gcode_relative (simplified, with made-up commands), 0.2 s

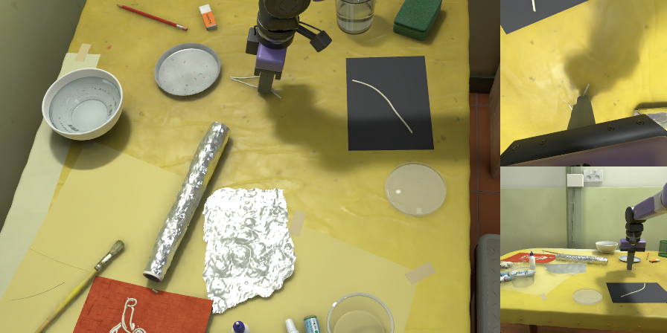R 359 743 754, 0 20 -98, -100 0 0, 0. Camera -418 543 1789, 49 17 -85, 15 -98 -10

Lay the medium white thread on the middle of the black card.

G91 G1 X0.4 Y-0.1 Z4.0
